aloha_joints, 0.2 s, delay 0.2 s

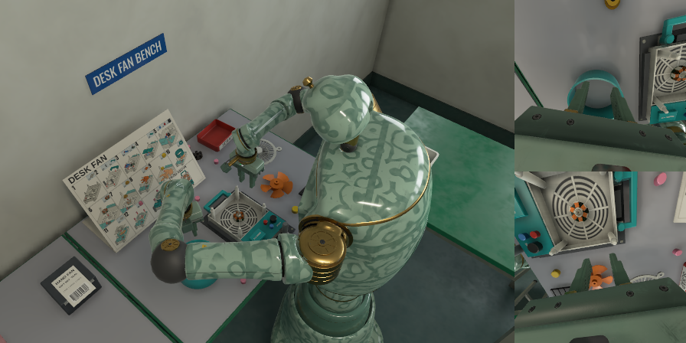R joints 63 38 -72 121 107 -124 46, 382 -140 113, 0 0 -100, 96 -29 0, 34. L joints 99 27 -112 95 113 -81 47, 483 124 110, 0 1 -100, -70 -72 0, 40. Torso joints 329. Base. Camera 35 716 1231, 22 -61 -76, -94 -34 0
[1.724, 0.474, -1.960, 1.662, 1.964, -1.421, 0.823, 0.36, 1.096, 0.658, -1.258, 2.104, 1.875, -2.160, 0.805, 0.31, 0.329, 0.000, 0.000, 0.000]

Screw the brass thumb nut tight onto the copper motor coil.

[1.723, 0.474, -1.960, 1.662, 1.964, -1.421, 0.823, 0.36, 0.923, 0.769, -1.193, 2.072, 1.688, -2.035, 0.544, 0.31, 0.329, 0.000, 0.000, 0.000]
